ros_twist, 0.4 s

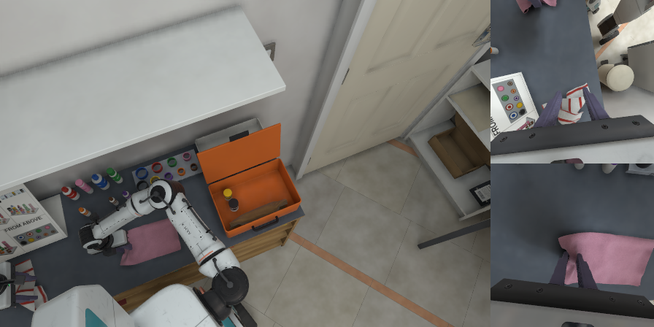R 447 -18 14, -3 -7 -100, -40 -91 8, 21. L 493 271 132, 0 0 -100, -92 40 0, 53. Base. Camera -13 -242 1281, 31 -26 -91, -65 -76 -1

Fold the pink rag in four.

right_twist: {linear: {x: -0.006, y: -0.015, z: 0.003}, angular: {x: -0.01, y: 0.01, z: 0.00}}
right_gripper: {position: 0.010}
left_twist: {linear: {x: 0.000, y: 0.000, z: 0.000}, angular: {x: 0.00, y: 0.00, z: 0.00}}
left_gripper: {position: 0.053}
cmd_vel: {linear: {x: 0.000, y: 0.000}, angular: {z: 0.000}}
